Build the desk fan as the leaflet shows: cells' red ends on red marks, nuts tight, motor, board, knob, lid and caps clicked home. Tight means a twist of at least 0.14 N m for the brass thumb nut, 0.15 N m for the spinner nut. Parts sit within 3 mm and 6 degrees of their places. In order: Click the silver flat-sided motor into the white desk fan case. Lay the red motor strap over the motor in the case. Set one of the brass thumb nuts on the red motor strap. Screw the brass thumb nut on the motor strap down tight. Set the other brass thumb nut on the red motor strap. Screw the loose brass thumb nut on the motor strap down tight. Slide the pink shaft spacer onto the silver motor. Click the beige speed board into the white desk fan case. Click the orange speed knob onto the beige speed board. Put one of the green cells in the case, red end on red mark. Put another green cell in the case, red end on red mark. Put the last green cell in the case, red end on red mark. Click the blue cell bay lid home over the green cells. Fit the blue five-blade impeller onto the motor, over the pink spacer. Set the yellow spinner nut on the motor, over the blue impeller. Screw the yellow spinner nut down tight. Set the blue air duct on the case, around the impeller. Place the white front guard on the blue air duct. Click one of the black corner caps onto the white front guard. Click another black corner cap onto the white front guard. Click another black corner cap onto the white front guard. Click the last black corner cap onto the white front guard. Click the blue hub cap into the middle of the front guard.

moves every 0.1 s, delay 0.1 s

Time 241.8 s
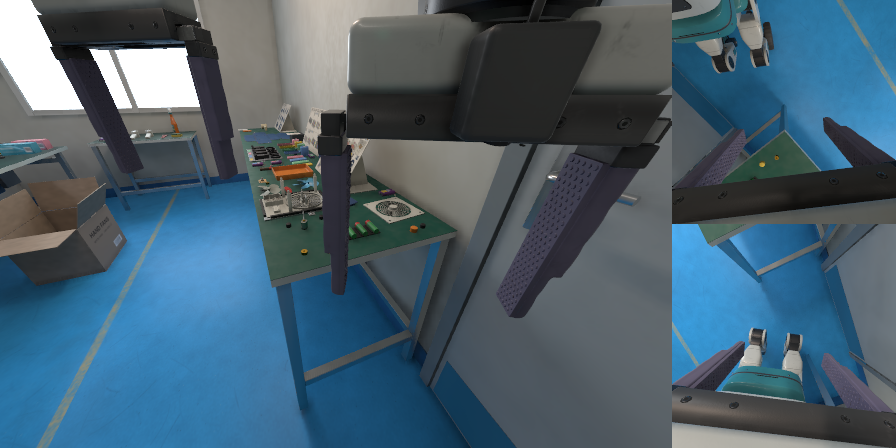C531 R519538283500600500599500484128e588484256 L451523320500600500401500516128e404486270 E509531

hold
R500497500 L500497500
R500490500e500491500 L500490500e500491500
R500482500e500482500 L500482500e500482500
R500477500e500478500 L500477500e501478500
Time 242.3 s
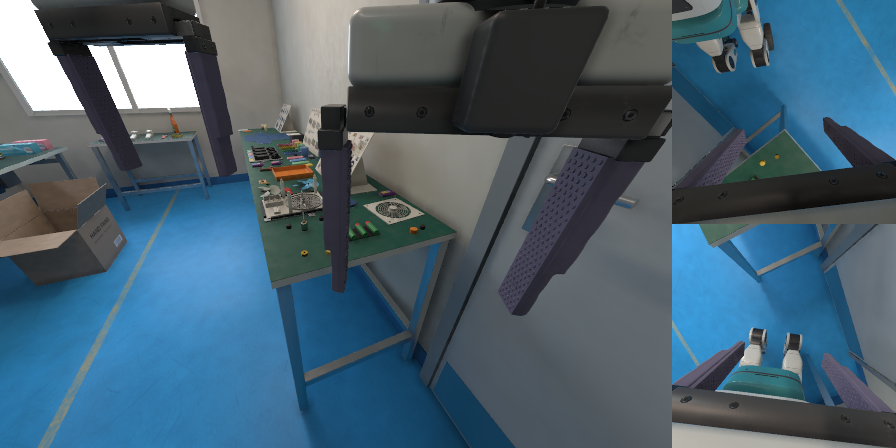C531 R519537283500600500599500484128e588485256 L451523320500600500401500516128e404487270 E509531

R500476500e499479500 L500476500e502478500
R500478500e499479500 L500478500e501479500
R500482500e500480500 L500482500e499480500
R500490500e501484501 L500489500e497485500
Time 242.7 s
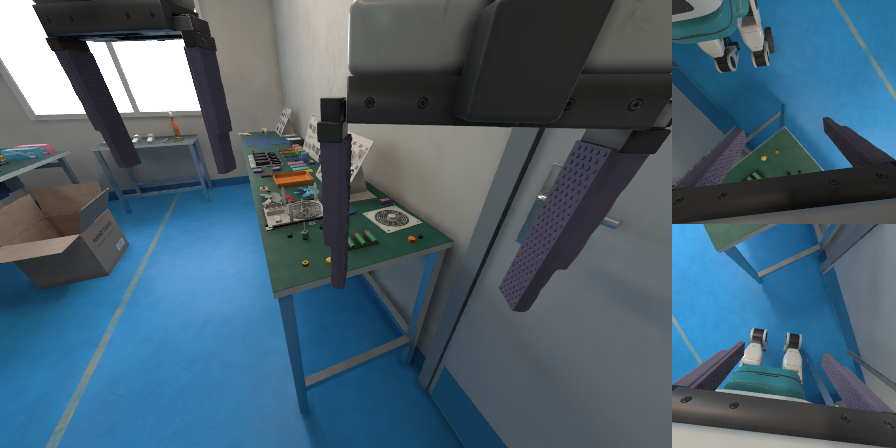C531 R519536283500600500599500484128e588485256 L451522320500600500401500516128e404486270 E509531

R500497500
hold
hold
hold
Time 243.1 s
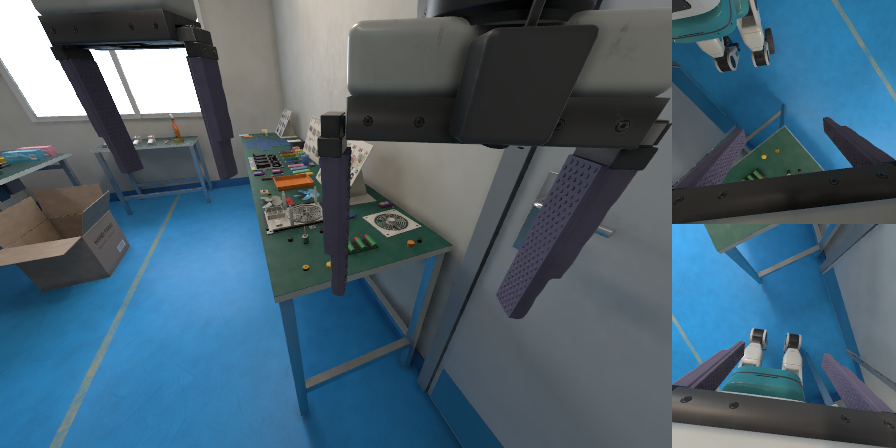C531 R519538283500600500599500484128e588484256 L451523320500600500401500516128e403486270 E509531

hold
R515506500500497500460
R531513499500493500460
R544518498500488500460e540520492
R551520498500484500500e545524487
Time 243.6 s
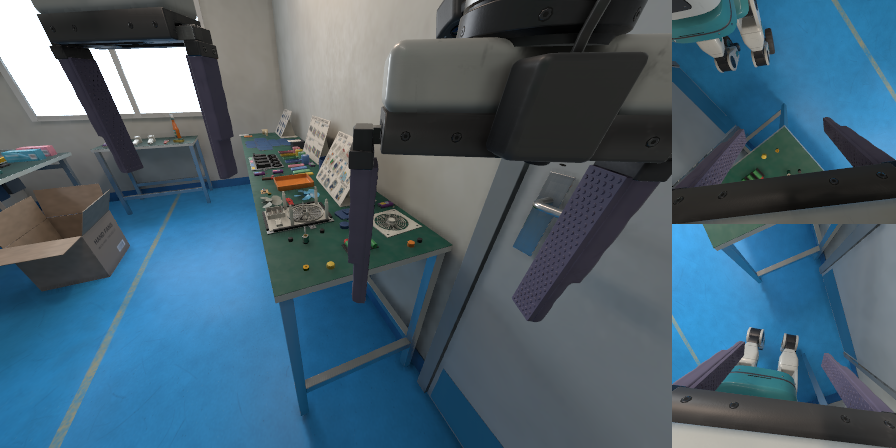C531 R526541283500600500599500489128e595487255 L451523320500600500401500516128e404486270 E509531

R554522498500483500460e545529485
R555523498500482499464e542532483
R554522498499482499500e538533480
R552521498499483499500e533532477
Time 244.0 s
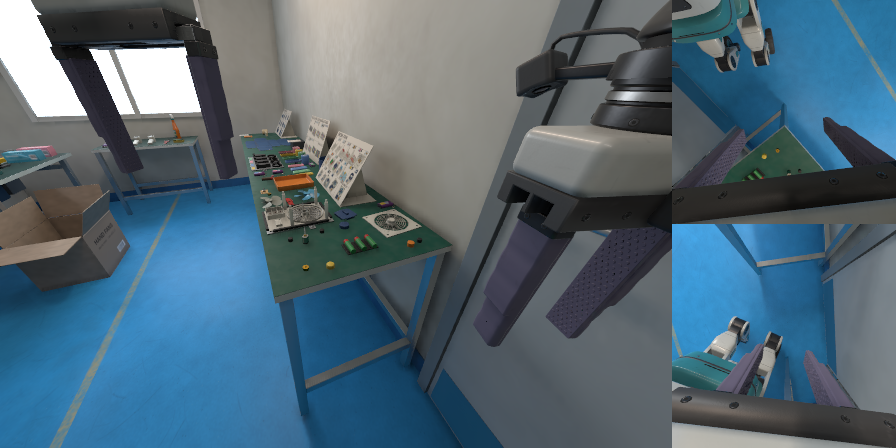C531 R549551282499600501599501514060e615500249 L451523320500600500401500516128e403486270 E509531

R546519499500487499500e527528477
R537515499500491499500
R520508499
R506502500
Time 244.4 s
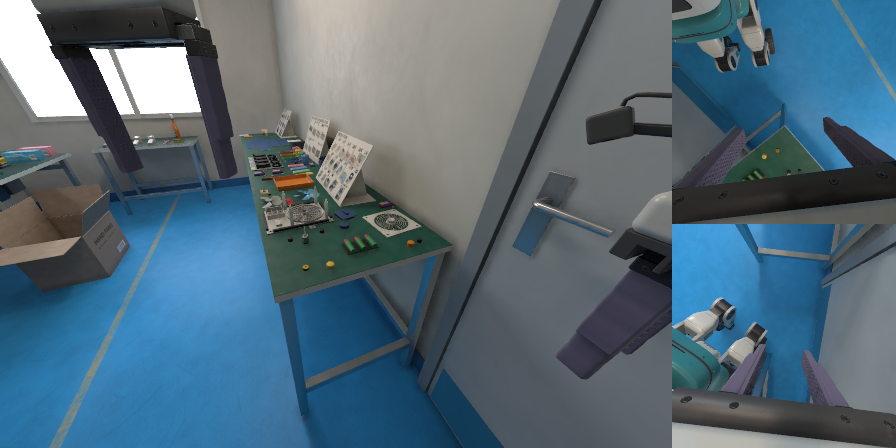C531 R569559282499600500594501534060e627513239 L451523320500600500401500516128e403486270 E509531

hold
R500499500500500499500
hold
R500500500 L499500500
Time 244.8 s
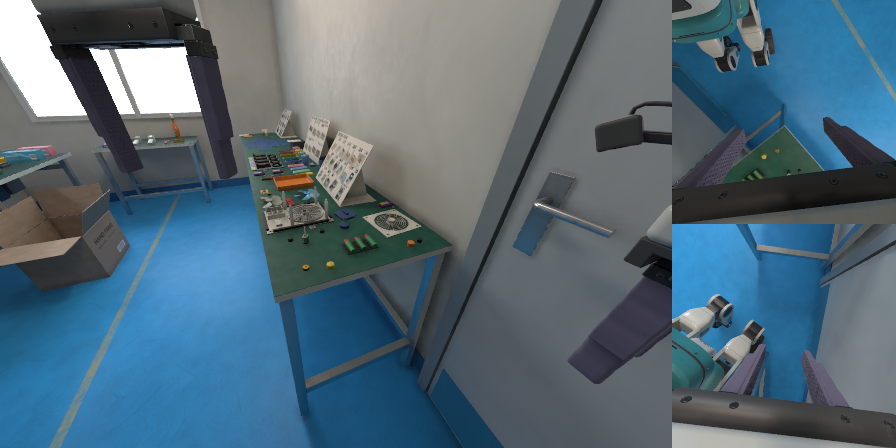C531 R571559282500600500594500535060e628514238 L451523320500600500401500516128e404486270 E509531

L497500500500499500500
L494499500501498500500
L490497499502497501500
L486496499502496501500e494498490
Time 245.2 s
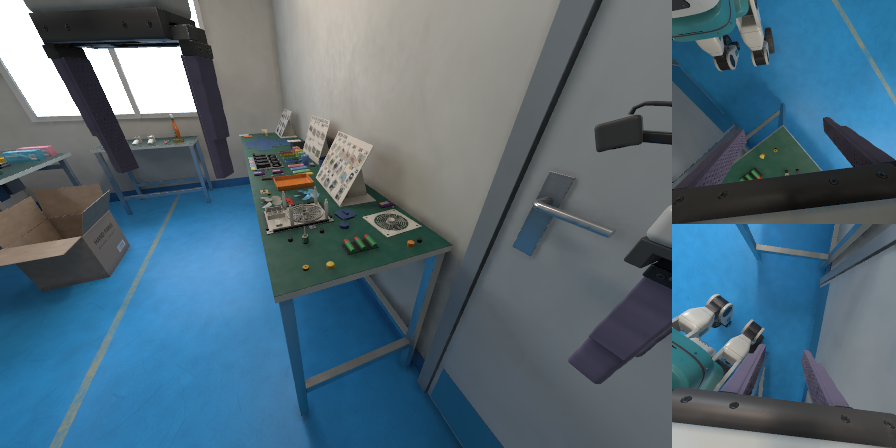C531 R571559282500600500594500535060e628514238 L449523320500600501401500514128e403486269 E509531

L483496499502496500500e493497487
L480496499502495500500e491498486
L477495498503494501500e490499485
L474495497503493501500e488500483
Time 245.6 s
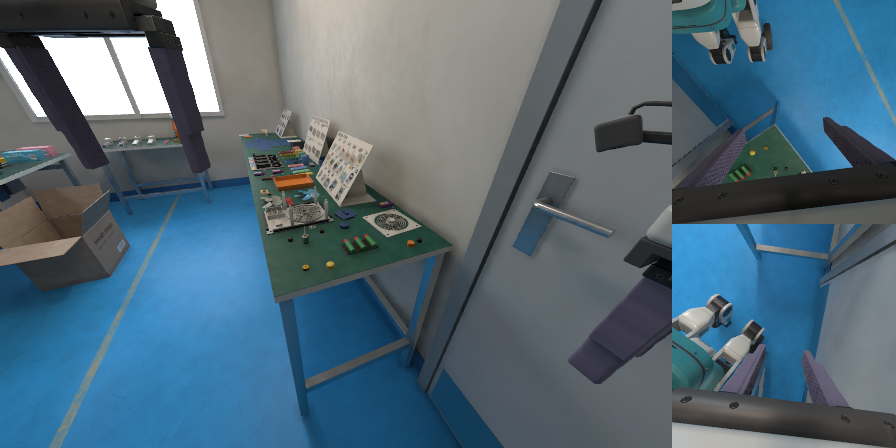C531 R571559282500600500594500535060e628514238 L441521319499600504400499507128e399485264 E509531

L471496495503492500500e487502482
L469497494503492500500e485503480
L467498493503492500500e485504478
L466499491503491499500e484505477
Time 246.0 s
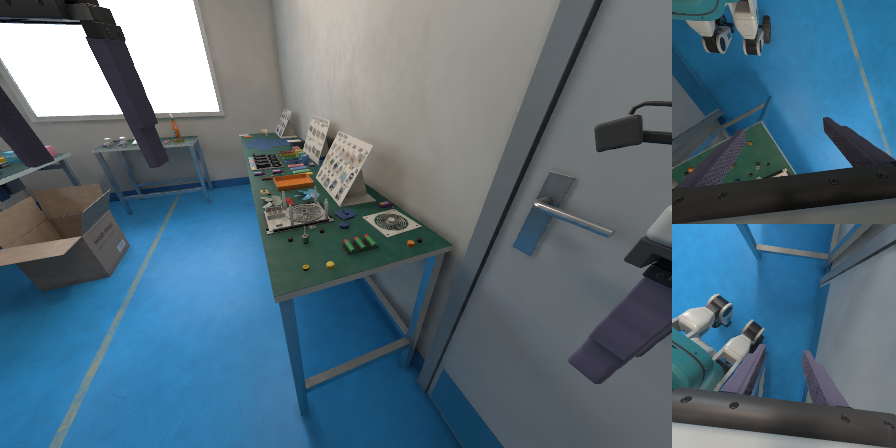C531 R571559282500600500594500535060e628514238 L428520317498600509400499495128e393486256 E509531

L465501490503491499500e483508477
L464504489502491498500e483510477
L464506488502491497500e483513477
L466509486501492497500e482516477
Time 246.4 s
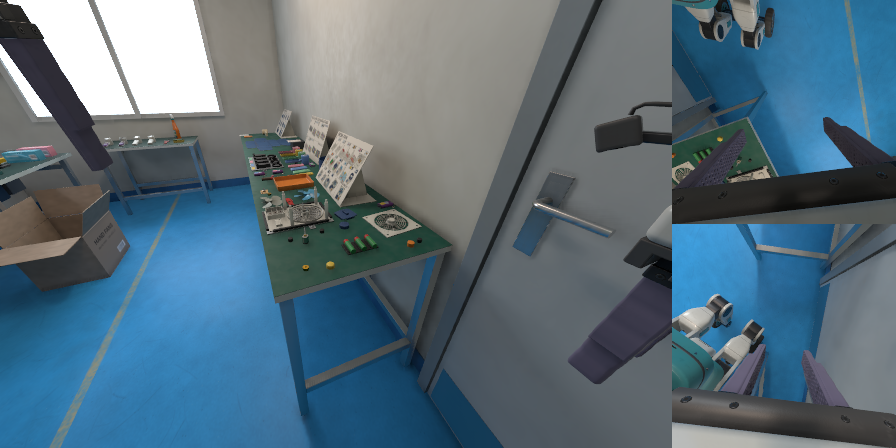C531 R571560282500600500594500535060e628514238 L413521313500599513402503482128e386490246 E509531

L468513486501492496500e482518478
L470517487501493495500e483520479
L473520487500494495500e484523481
L478522488499495495500e484525485
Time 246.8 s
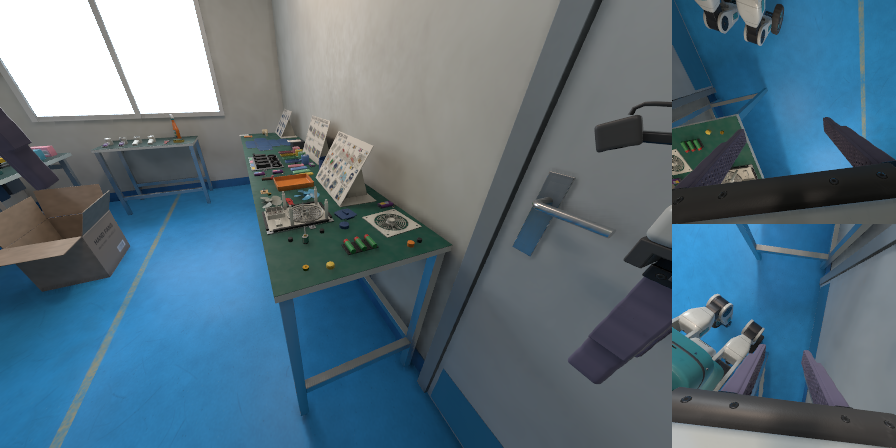C531 R571559282500600500594500535060e628514238 L399527307506599516405511471128e377498236 E509531

L482525490499496494500e485527488
L487528492499498493500e486529490
L492529494499500494500e487529493
L497529496498501494500e488530498
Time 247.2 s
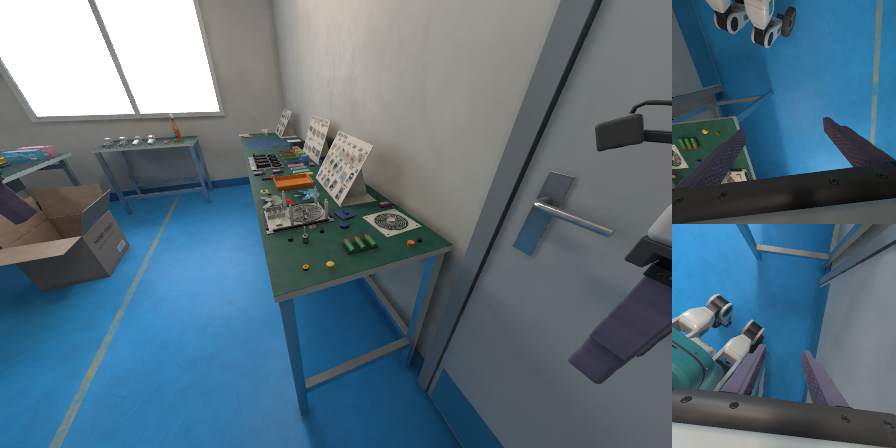C531 R571559282500600500594500535060e628514238 L392538303516598516408520466128e370511230 E509531

L503530498498502494500e490530502
L508529501498504495500e492529506
L513527504499506495500e493529509
L517525506499507496500e495526515
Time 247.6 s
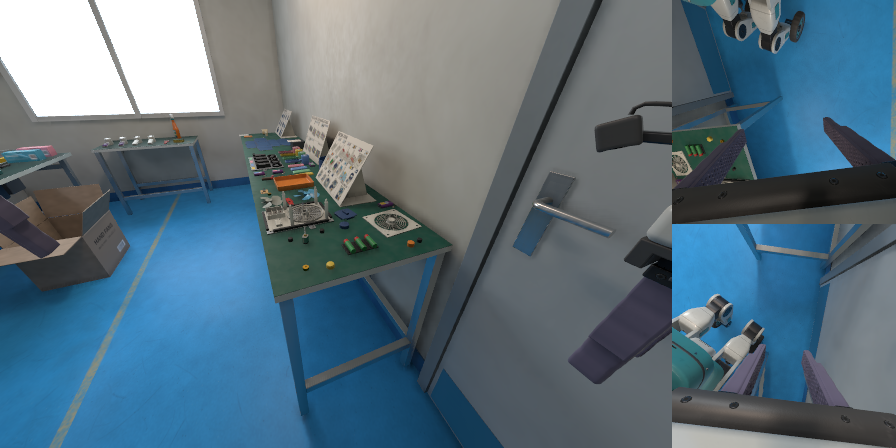C531 R571559282500600500594500535060e628514238 L394551302525596513409528470128e366524230 E509531

L520523507499508498500e496525517
L524520507500509499500e498522520
L526516508500511499500e499517520
L527513508500511500500e500513523
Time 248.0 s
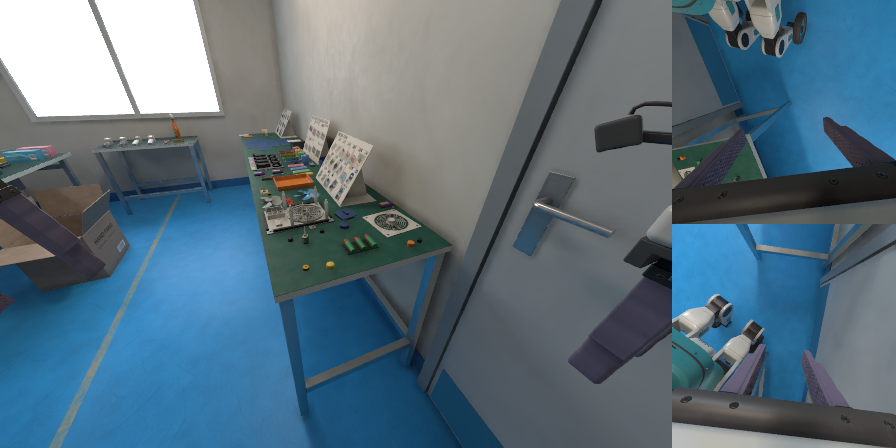C531 R571559282500600500594500535060e628514238 L403561306530595509407531482128e364535237 E509531

L527510508501510501500e502509523
L527508506501510502500
L526505504501510502500
Re499500500 L524502503500509502500e505499520
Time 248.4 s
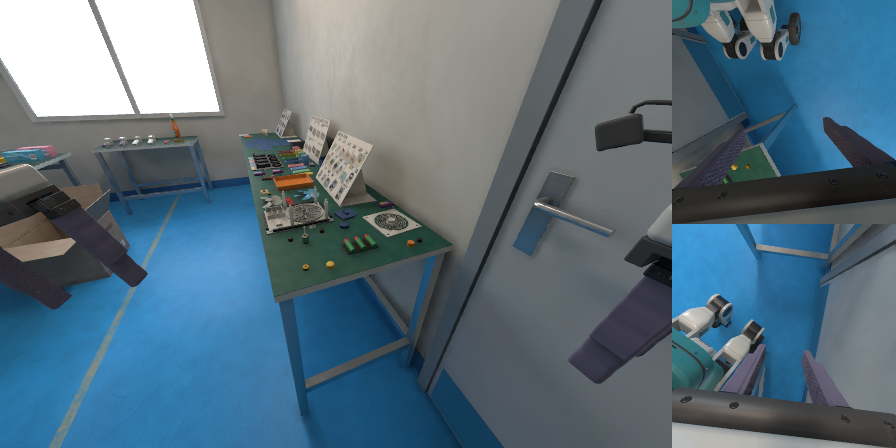C531 R571559282500600500594500535060e628514238 L415565309529596505404529498128e365539248 E509531

L521501501500508503500e506495517
L521499500500508504500e506492517
L518499499500506504500e506491514
L515498498499504503500e506489512
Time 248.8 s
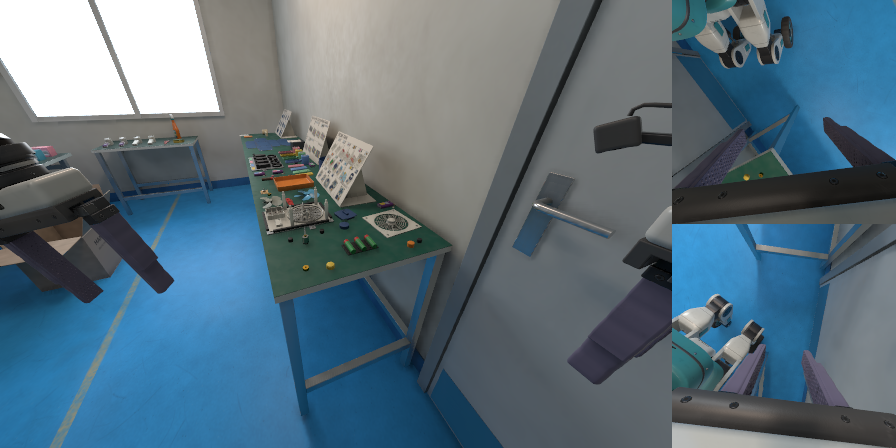C531 R571560282500600500594500535060e628514238 L424566309524597502403524509128e367538256 E509531

L512497498499504504500e505489511
L510497498500504504500e506487510
L508497497500503505500e504487506
L505496497500502505500e504487505
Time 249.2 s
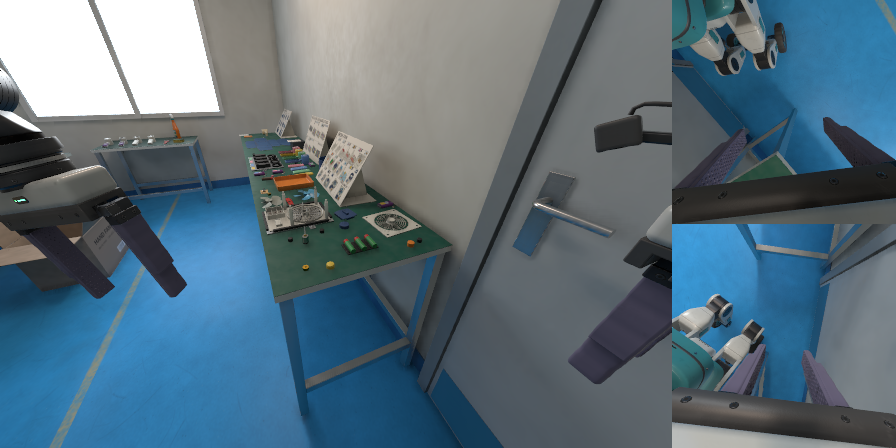C531 R571559282500600500594500535060e628514238 L429564308518598500403518515128e369533261 E509531

L504496497500502505500e503487503
L503497497500501505500e504486503
L501497497500500504500
L500497498500501504500e503489501
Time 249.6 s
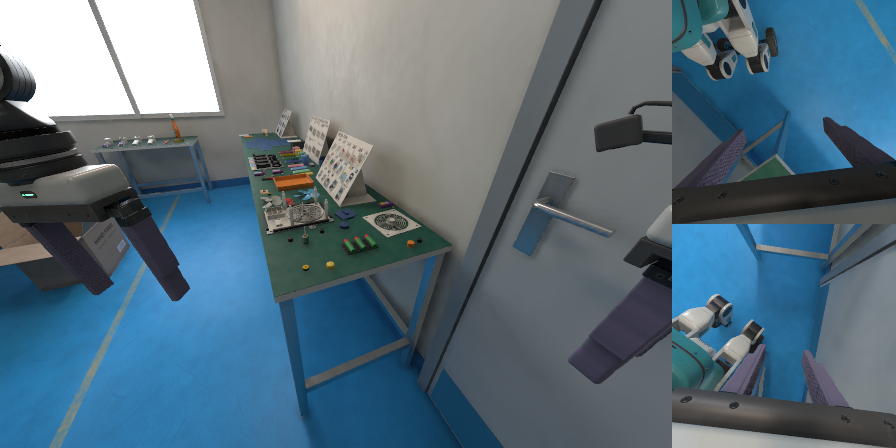C531 R571559282500600500594500535060e628514238 L431563307510599499402510517128e371527263 E509531

L499497498500501504500e503487499
L499497498500500504500e503488499
L499498498500499504500e502491499
L499498498500499503500e502492499
